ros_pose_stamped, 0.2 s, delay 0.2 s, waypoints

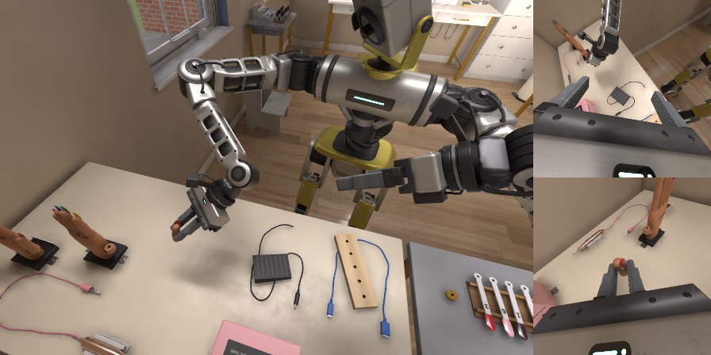R 567 -286 957, 69 -48 -54, -52 -85 10, 18. L 402 48 1161, -2 -78 -63, -82 37 -44, 110. Base. Camera 725 33 1471, -59 -31 -74, -47 88 1
right_pose: {position: {x: 0.5672, y: -0.2864, z: 0.9567}, orientation: {x: 0.851, y: -0.212, z: 0.448, w: 0.173}}
right_gripper: {position: 0.0183}
left_pose: {position: {x: 0.4025, y: 0.0481, z: 1.1613}, orientation: {x: 0.415, y: -0.800, z: 0.380, w: 0.208}}
left_gripper: {position: 0.1100}
base: {forward: 0.0000, left: 0.0000, turn_left: 0.000}

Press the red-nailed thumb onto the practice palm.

right_pose: {position: {x: 0.5856, y: -0.3356, z: 0.9537}, orientation: {x: 0.837, y: -0.263, z: 0.437, w: 0.200}}
right_gripper: {position: 0.0003}
left_pose: {position: {x: 0.4026, y: 0.0483, z: 1.1611}, orientation: {x: 0.415, y: -0.800, z: 0.380, w: 0.208}}
base: {forward: -0.0001, left: 0.0001, turn_left: 0.000}
